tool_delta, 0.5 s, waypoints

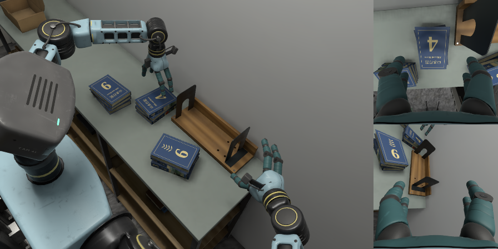R 232 674 410, -11 39 91, 52 -76 39, 112, tips 19 -66 131, 19 66 131, -19 66 131, -19 -66 131. L -61 777 825, 0 100 -1, 63 -1 -78, 112, tips 19 66 131, 19 -66 131, -19 -66 131, -19 66 131. Base. Camera 1748, 5 78 62, 100 -7 0

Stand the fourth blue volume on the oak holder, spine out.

R532507603426504578500t500500500i500500500m500500500r500500500 L503487533501501500500 B500500500
